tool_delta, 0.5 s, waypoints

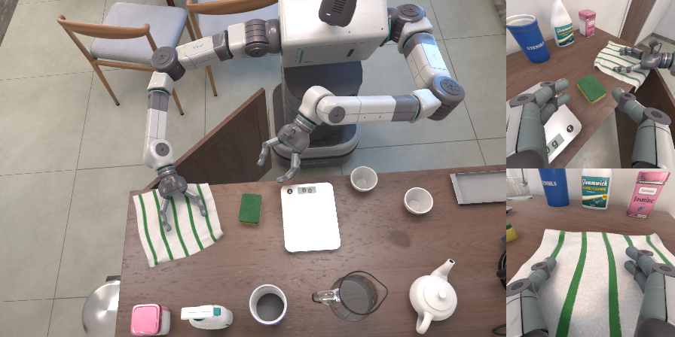R -315 1135 351, 36 34 -87, -91 -8 -40, 102, tips 0 -61 145, 12 59 147, -12 59 146. L -28 986 449, -59 52 -61, -72 0 70, 63, tips 0 40 146, 12 -39 146, -12 -39 147. Camera 1971, -8 91 42, 100 8 0

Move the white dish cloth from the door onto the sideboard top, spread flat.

R486501477500499499502t500498500i500500500m500500500 L500500500500500500501t500500500i500500500m500500500
